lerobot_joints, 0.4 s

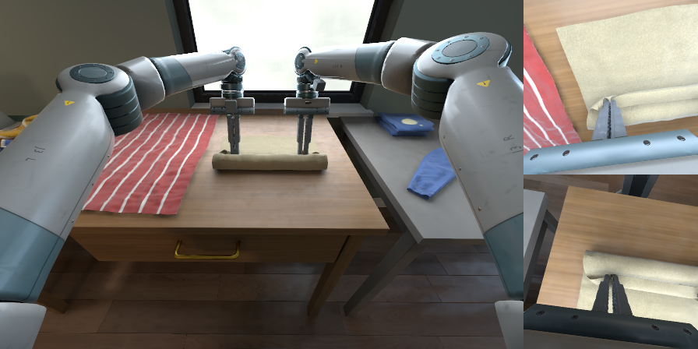R joints 111 12 -121 55 -47 98 35, 681 -134 835, -34 0 -94, 0 100 0, 8. L joints 104 10 -104 51 120 -105 -139, 683 89 835, -34 0 -94, -1 -100 0, 3. Torso joints 461. Base. Head 0 40. Camera 142 0 1196, 76 0 -65, 0 -100 0
{"right_j1.pos": 110.8, "right_j2.pos": 12.4, "right_j3.pos": -120.5, "right_j4.pos": 55.3, "right_j5.pos": -47.2, "right_j6.pos": 98.3, "right_j7.pos": 35.4, "right_grip.pos": 6, "left_j1.pos": 104.0, "left_j2.pos": 9.7, "left_j3.pos": -103.7, "left_j4.pos": 51.3, "left_j5.pos": 120.5, "left_j6.pos": -105.0, "left_j7.pos": -138.9, "left_grip.pos": 2, "t1.pos": 461.3, "forward.pos": 0.0, "left.pos": 0.0, "turn_left.pos": 0.0, "pan.pos": 0.1, "tilt.pos": 40.1}

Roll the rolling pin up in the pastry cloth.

{"right_j1.pos": 111.1, "right_j2.pos": 13.6, "right_j3.pos": -120.6, "right_j4.pos": 58.3, "right_j5.pos": -48.3, "right_j6.pos": 94.8, "right_j7.pos": 36.4, "right_grip.pos": 3, "left_j1.pos": 103.7, "left_j2.pos": 10.8, "left_j3.pos": -103.3, "left_j4.pos": 54.1, "left_j5.pos": 118.8, "left_j6.pos": -102.7, "left_j7.pos": -137.6, "left_grip.pos": 4, "t1.pos": 461.8, "forward.pos": 0.0, "left.pos": 0.1, "turn_left.pos": 0.0, "pan.pos": 0.1, "tilt.pos": 40.1}
